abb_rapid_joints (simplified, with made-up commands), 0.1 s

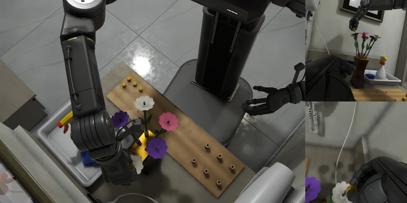R joints 98 6 -101 51 109 -68 4, 607 29 1126, -34 -10 -94, 70 64 -32, 8, tips 14 32 103, 19 53 104, 4 52 102, -8 34 56, -18 33 50. L joints -55 13 21 115 122 -61 -61, 197 202 925, 15 -87 -47, -91 6 -40, 81, tips 13 11 103, 17 -89 104, 3 -90 106, -11 -90 102, -24 -88 86. Torso joints 834. Base. Camera 687 201 1912, -29 -25 -92, -52 85 -6
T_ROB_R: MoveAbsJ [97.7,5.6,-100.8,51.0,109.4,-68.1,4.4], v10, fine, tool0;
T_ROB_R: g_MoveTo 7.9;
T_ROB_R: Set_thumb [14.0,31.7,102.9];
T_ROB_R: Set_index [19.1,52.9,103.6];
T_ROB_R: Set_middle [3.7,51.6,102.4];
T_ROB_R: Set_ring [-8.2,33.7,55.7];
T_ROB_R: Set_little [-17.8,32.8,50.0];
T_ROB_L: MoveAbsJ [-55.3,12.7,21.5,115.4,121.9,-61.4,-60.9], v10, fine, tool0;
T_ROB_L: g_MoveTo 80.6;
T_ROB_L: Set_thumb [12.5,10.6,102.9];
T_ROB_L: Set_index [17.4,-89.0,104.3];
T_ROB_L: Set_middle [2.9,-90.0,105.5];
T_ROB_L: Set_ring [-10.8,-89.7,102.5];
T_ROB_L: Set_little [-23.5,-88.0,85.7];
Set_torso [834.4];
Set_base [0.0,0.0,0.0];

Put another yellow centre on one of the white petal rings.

T_ROB_R: MoveAbsJ [96.3,6.1,-101.2,52.5,108.1,-66.4,5.1], v100, fine, tool0;
T_ROB_R: g_MoveTo 0.0;
T_ROB_R: Set_thumb [14.3,39.6,100.2];
T_ROB_R: Set_index [18.5,49.0,102.5];
T_ROB_R: Set_middle [3.6,47.6,100.6];
T_ROB_R: Set_ring [-8.3,33.8,56.2];
T_ROB_R: Set_little [-17.2,32.9,50.0];
T_ROB_L: MoveAbsJ [-55.3,12.8,21.5,115.4,121.9,-61.4,-60.9], v10, fine, tool0;
T_ROB_L: Set_thumb [12.6,11.3,102.8];
T_ROB_L: Set_index [17.3,-89.2,104.2];
T_ROB_L: Set_middle [2.9,-90.2,105.5];
T_ROB_L: Set_little [-23.6,-87.9,85.9];
Set_base [-0.2,-0.2,0.0];
